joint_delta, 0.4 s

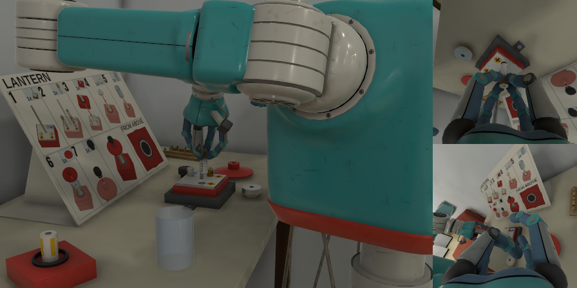R joints 12 29 14 133 80 -68 158, 427 -217 221, 57 80 -17, -10 -14 -99, 6, tips 0 23 85, 20 0 123, 0 43 123, -20 0 123. L joints 90 38 -77 123 -107 77 -148, 373 30 113, 26 -19 -95, -25 93 -26, 10, tips 0 11 123, 13 0 123, 0 -13 122, -11 0 122. Torso joints 390. Base. Camera -231 739 357, 61 -76 -24, -78 -63 0

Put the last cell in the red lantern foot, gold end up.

R500500500500500500500499t500500500i500500500m500500500r500500501 L490476482463478486475490t500491495i489497494m498513493r510497495
